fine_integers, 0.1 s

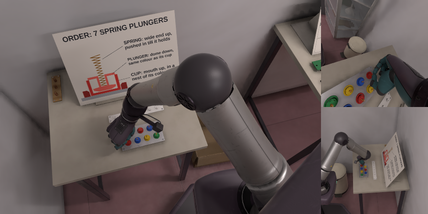R 326 384 29, 13 0 -99, -65 75 -9, 0, tips 17 37 107, 19 52 108, 7 43 71, -10 41 63, -22 40 57. Base. Camera -7 271 898, 47 -3 -88, -10 -100 -2
32551,38397,2873,-10562,28243,-746,0,1726,3732,10655,1898,5210,10830,681,4339,7059,-1023,4074,6284,-2178,3961,5674,0,0,0

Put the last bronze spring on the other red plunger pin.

32527,38412,2694,-10558,28242,-742,0,1736,3867,10575,1893,5118,10790,672,4335,7044,-1048,4109,6362,-2124,3948,5736,-22,-18,0
